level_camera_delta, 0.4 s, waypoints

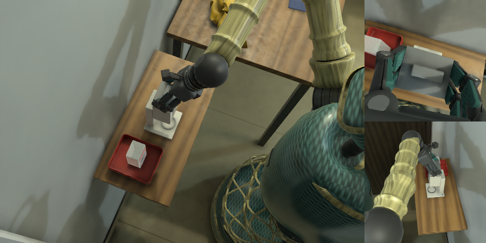R 3 982 500, -48 87 13, 35 5 94, 70. Camera 1193, 5 92 39, 100 -5 0

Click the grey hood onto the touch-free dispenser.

R500514500503500492485
